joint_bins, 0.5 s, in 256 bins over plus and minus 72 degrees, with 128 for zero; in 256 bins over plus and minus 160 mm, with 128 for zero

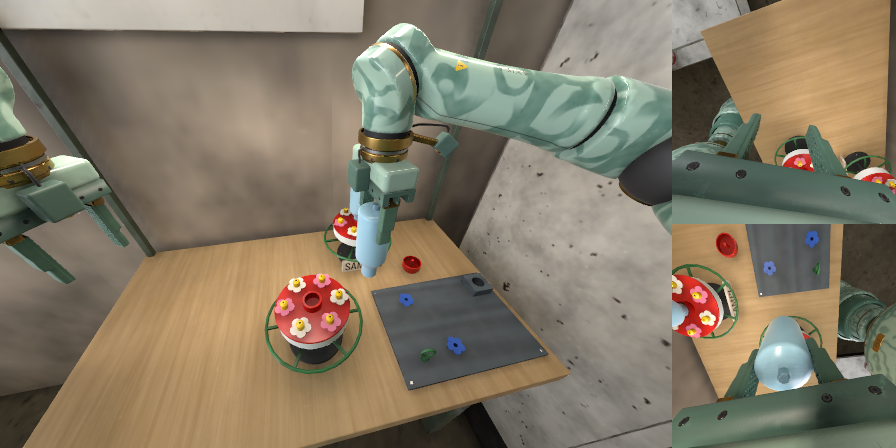R joints 115 21 -86 94 -116 123 -76, 457 -64 308, 0 0 -100, -95 -30 0, 56. L joints 129 72 -95 119 -120 134 -109, 379 340 316, 1 0 -100, 95 -32 1, 60. Torso joints 321. Base. Head 0 38. Camera 159 0 541, 79 0 -61, 0 -100 0

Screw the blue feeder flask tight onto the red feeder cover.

121 106 132 121 122 126 144 107 128 128 128 128 128 128 128 138 129 128 128 128 128 128
